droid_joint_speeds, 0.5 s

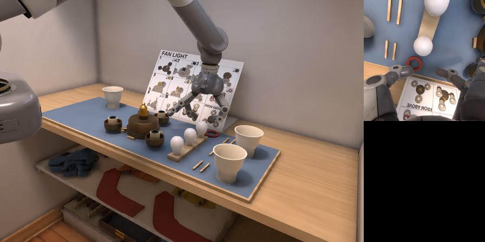R joints 0 54 5 76 -22 60 -135, 714 33 75, -2 -1 -100, -58 82 0, 49, tips 0 -37 159, 30 125 157, 0 35 161, -30 122 160. Torso joints 791. Base. Camera 77 -646 440, 57 73 -38, 80 -60 6

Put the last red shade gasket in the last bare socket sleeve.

[0.08, 0.22, 0.06, -0.24, -0.07, 0.02, -0.32, 0.68, 0.000, 0.000, 0.000, 0.000, 0.000, 0.000, 0.000, 0.000, 0.000, 0.000, 0.000, 0.000, 0.000, 0.000, 0.000, 0.000]
